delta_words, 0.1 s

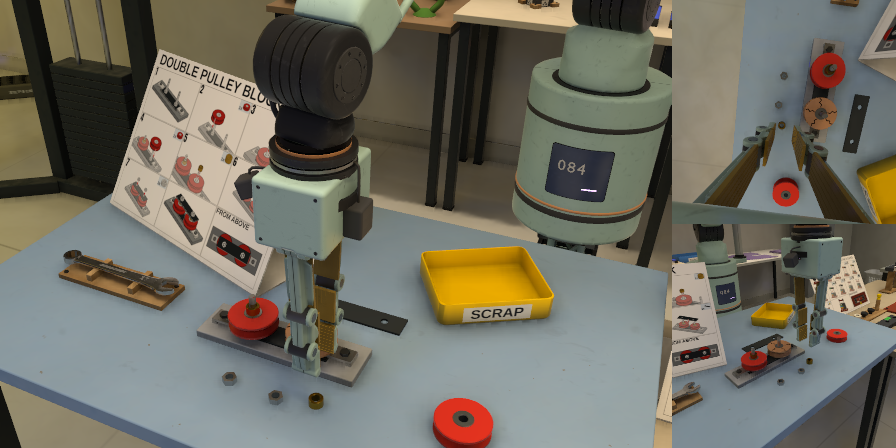R -24 542 624, -1 100 -1, 42 1 91, 34. Camera 635, 0 52 86, 100 0 0

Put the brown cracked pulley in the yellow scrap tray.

R left 3 up 20 away 31 tipaway 1 tipright 1 open 40
